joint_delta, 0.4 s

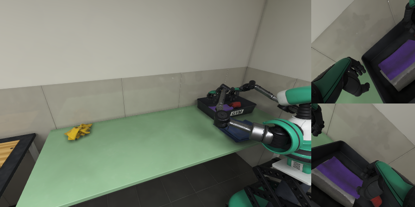R joints 95 32 -57 89 47 -83 41, 683 -111 187, 17 2 -99, 98 9 17, 32, tips 15 23 124, 21 70 125, 4 70 125, -12 70 121, -27 73 109. L joints 103 36 -68 87 57 -74 39, 691 123 190, 17 -2 -99, -97 16 -17, 31, tips 15 -24 124, 21 -70 126, 4 -70 125, -13 -70 121, -27 -72 109. Torso joints 143. Base. Camera -264 1087 774, 83 -33 -45, -37 -93 1

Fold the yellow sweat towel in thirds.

R500500500501500499501500t500500500m500501500 L500502501502500500500500t500500500i500500500m500499500r500500500l500501500 B499559499
